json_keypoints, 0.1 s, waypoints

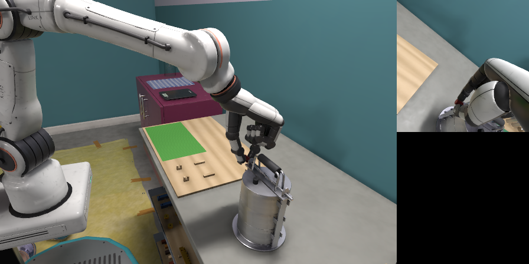R 627 -243 178, 1 -4 -100, 100 9 0, 0, tips 21 50 176, 23 79 178, 9 64 89, -14 61 80, -31 59 72. Base. Camera 348 -704 508, 27 85 -45, 95 -30 0
{"arm": {"points": [625.8, -237.2, 298.3, 616.5, -243.5, 178.4, 636.9, -241.6, 178.5], "thumb": [21.4, 50.2, 176.3], "index": [22.8, 79.5, 177.8], "middle": [9.2, 64.5, 89.5], "ring": [-14.1, 60.8, 79.7], "little": [-31.1, 59.0, 72.3]}, "base": [0.0, 0.0, 0.000]}

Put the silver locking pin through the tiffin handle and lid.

{"arm": {"points": [625.8, -237.1, 298.2, 616.9, -242.5, 178.2, 636.8, -240.9, 178.3], "thumb": [20.4, 50.2, 176.3], "index": [22.8, 78.5, 177.8], "middle": [9.2, 64.4, 89.2], "ring": [-14.8, 60.4, 80.0], "little": [-30.3, 58.6, 72.8]}}
